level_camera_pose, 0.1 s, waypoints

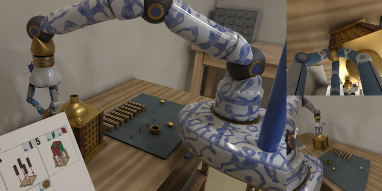R -277 377 729, 0 100 0, 96 0 27, 18, tips 0 -18 146, 15 7 146, -13 11 146. Base. Camera 542, 2 39 92, 100 -6 0
R431594432500600500596500527018t500500500i500500500m500500500 B500500500

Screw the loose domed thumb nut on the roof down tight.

R430594432500600500596500527004t501518490i478495489m514473485 B500499500
